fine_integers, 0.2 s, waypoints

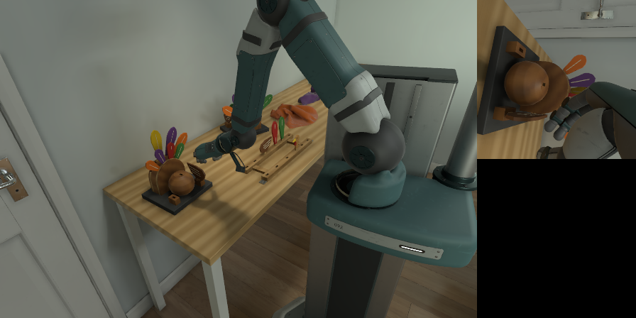R -60 -512 146, -59 -41 -69, 52 -85 6, 19, tips 16 30 124, 24 64 125, 6 64 125. Base. Camera 615 32 653, -73 -46 -52, -50 87 -7
-6030,-51212,14620,25821,6877,-10725,1939,1551,2964,12438,2410,6393,12491,613,6413,12497,0,0,0

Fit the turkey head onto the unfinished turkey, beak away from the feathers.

-6421,-50750,13972,25701,7001,-11049,1950,1560,2939,12442,2411,6334,12535,611,6419,12494,0,0,5
